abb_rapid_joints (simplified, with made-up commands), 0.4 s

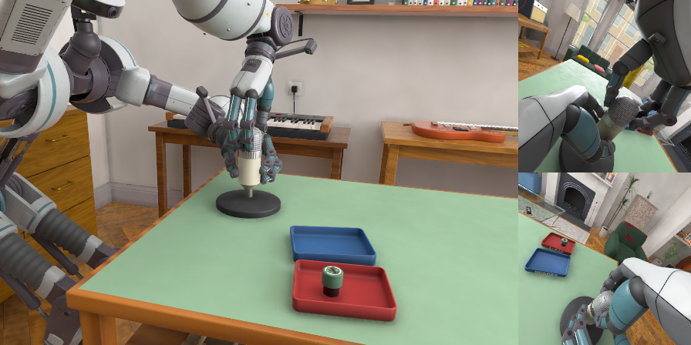R joints -14 146 57 109 111 -109 170, 651 -206 150, 1 0 -100, -30 -95 0, 38, tips 22 30 153, 31 87 155, 6 88 154. L joints 105 30 -79 128 15 -62 139, 648 -203 79, 15 -89 -44, -99 -17 0, 39, tips 22 -28 153, 31 -86 154, 6 -88 155. Torso joints 268. Camera 780 -1011 323, -13 95 -29, 99 15 3
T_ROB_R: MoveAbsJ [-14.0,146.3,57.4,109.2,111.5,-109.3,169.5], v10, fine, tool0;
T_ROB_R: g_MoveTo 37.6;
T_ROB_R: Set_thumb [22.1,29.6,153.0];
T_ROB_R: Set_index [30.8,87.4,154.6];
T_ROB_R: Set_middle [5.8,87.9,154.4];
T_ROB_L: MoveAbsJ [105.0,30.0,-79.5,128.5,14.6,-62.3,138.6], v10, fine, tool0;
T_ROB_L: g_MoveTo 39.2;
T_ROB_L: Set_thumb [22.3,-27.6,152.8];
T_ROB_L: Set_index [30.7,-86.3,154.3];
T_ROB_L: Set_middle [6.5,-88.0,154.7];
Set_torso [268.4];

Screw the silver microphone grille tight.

T_ROB_R: MoveAbsJ [-14.0,146.3,57.4,109.4,111.2,-109.2,169.1], v10, fine, tool0;
T_ROB_R: g_MoveTo 41.0;
T_ROB_R: Set_thumb [22.1,28.4,153.0];
T_ROB_R: Set_index [29.9,89.5,154.7];
T_ROB_R: Set_middle [5.4,89.3,154.4];
T_ROB_L: MoveAbsJ [104.6,30.0,-79.7,128.3,14.4,-62.3,138.6], v10, fine, tool0;
T_ROB_L: g_MoveTo 24.2;
T_ROB_L: Set_thumb [21.9,-63.9,141.8];
T_ROB_L: Set_index [29.5,-61.5,146.3];
T_ROB_L: Set_middle [6.9,-75.5,150.3];
